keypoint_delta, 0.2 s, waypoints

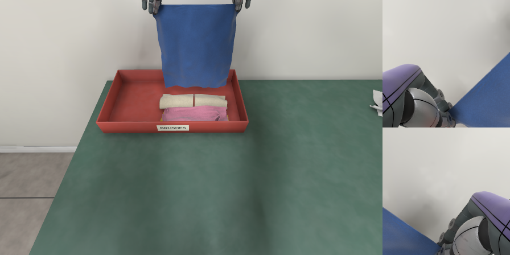R 129 175 549, 4 97 22, 0 -22 98, 0, tips 14 43 125, 22 48 125, 8 50 126, -13 47 122. L -103 185 548, -28 94 21, 1 22 -98, 0, tips 16 -47 124, 23 -54 127, 5 -42 123, -13 -47 122. Base. Head 0 54. Camera 551, 0 81 59, 100 0 0

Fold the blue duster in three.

R501525485499501494499500503t507540477i497477488m497488493r500500500 L499526485501500499501501499t504463478i495529486m501507495 B499500500 E499500
